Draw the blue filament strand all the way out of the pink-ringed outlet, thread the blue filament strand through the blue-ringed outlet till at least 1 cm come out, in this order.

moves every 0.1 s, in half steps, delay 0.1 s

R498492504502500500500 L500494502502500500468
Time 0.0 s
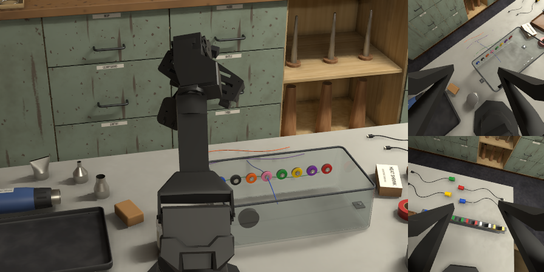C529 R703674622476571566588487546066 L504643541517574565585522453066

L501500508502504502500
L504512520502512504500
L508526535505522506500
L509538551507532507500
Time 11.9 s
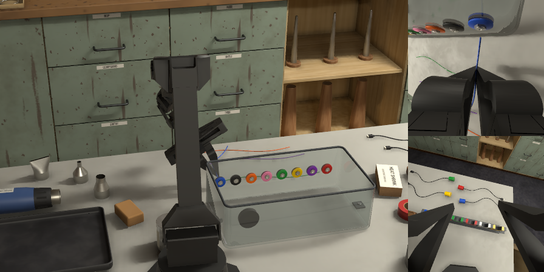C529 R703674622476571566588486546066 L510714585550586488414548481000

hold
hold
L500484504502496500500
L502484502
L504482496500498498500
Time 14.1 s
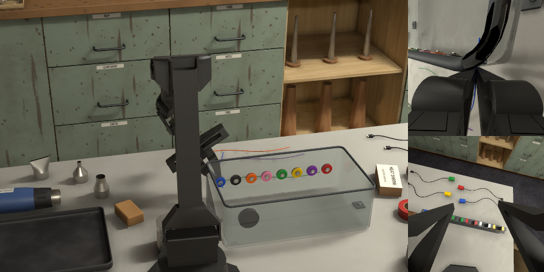C529 R703674622476571566588486546066 L511713576553583483416549478000

L504486504506500499524
hold
hold
L503484506
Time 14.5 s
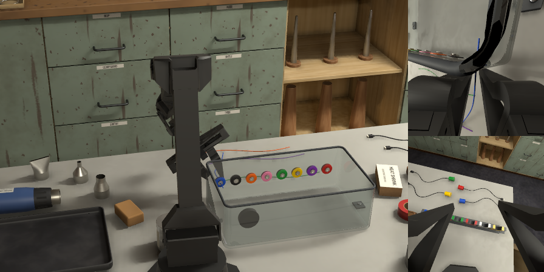C529 R703674622476571566588486546066 L512713575553583482416549478014

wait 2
L501482508
L491468513508500501500
L480450520
L462424526
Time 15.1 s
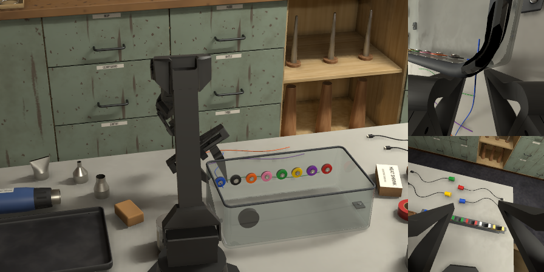C529 R703674622476571566588486546066 L511712575553583482416549478024

L451402527508498501540
L450382523508498501540
L460370520506498501540
L472370519506500501540
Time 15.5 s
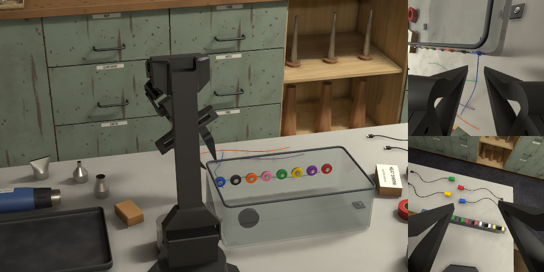C529 R703674622476571566588486546066 L505700578553583483416549478024

L482378516506502501539
L487390513508502501500
L489404511
L491428509
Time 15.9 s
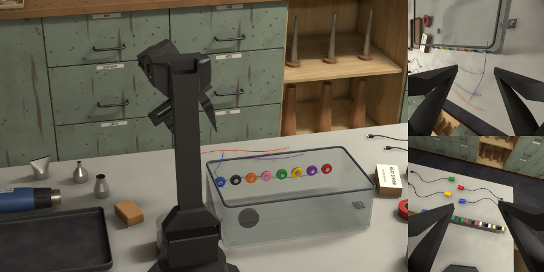C529 R703674622476571566588486546066 L502684580553583482416549478059

hold
hold
L498474502
hold
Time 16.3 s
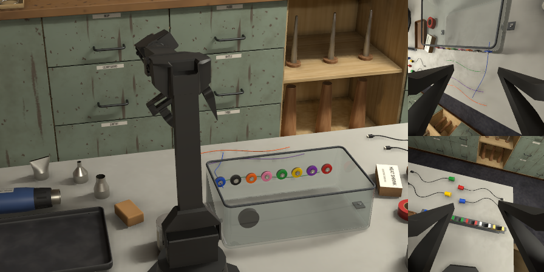C529 R703674622476571566588486546066 L501680581553583483416550478066

hold
hold
hold
hold
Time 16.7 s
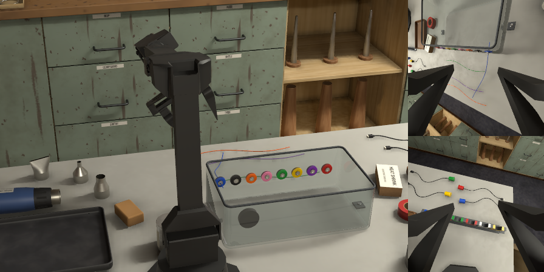C529 R703674622476571566588486546066 L501680581553583483416550478066

hold
hold
hold
hold
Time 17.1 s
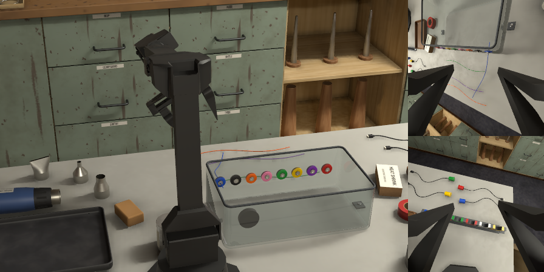C529 R703674622476571566588486546066 L501680581553583483416550478066

done
